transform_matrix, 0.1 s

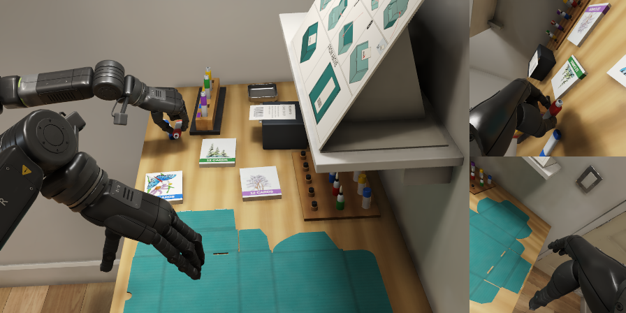R 406 -200 262, 0 0 -100, 100 0 0, 96, tips 15 -12 123, 21 106 124, 4 106 125, -13 107 122, -28 104 102. L 385 508 59, 16 35 -92, -98 0 -18, 6, tips 15 -31 124, 16 -61 125, 7 -44 67, -10 -42 59, -22 -40 54. Base. Camera 527 -805 807, 0 84 -54, 100 -3 -5
right matrix: 0.001 1.000 0.004 0.406 1.000 -0.001 0.002 -0.200 0.002 0.004 -1.000 0.262; gripper: 0.096; thumb: 0.015 -0.012 0.123; index: 0.021 0.106 0.124; middle: 0.004 0.106 0.125; ring: -0.013 0.107 0.122; little: -0.028 0.104 0.102
left matrix: 0.062 -0.984 0.164 0.385 -0.935 0.000 0.355 0.508 -0.349 -0.175 -0.921 0.059; gripper: 0.006; thumb: 0.015 -0.031 0.124; index: 0.016 -0.061 0.125; middle: 0.007 -0.044 0.067; ring: -0.010 -0.042 0.059; little: -0.022 -0.040 0.054
base: 0.000 0.000 0.000

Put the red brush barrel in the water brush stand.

right matrix: 0.001 1.000 0.004 0.406 1.000 -0.001 0.001 -0.200 0.001 0.004 -1.000 0.262
left matrix: 0.186 -0.960 0.209 0.387 -0.951 -0.123 0.283 0.537 -0.246 -0.252 -0.936 0.072; gripper: 0.000; thumb: 0.016 -0.037 0.123; index: 0.016 -0.056 0.124; ring: -0.010 -0.042 0.058
